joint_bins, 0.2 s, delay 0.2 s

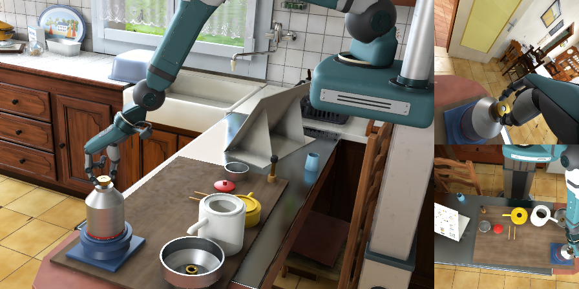R joints -33 65 88 -10 0, 580 354 222, 0 0 -100, 84 54 0, 11, tips 1 27 125, 26 61 125, 6 45 70. Torso joints 980. Camera -49 1162 750, 35 -85 -39, -91 -40 6

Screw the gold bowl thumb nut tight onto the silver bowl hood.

128 128 128 128 128 5 129 128 128 127 128 128 128 128 128 128
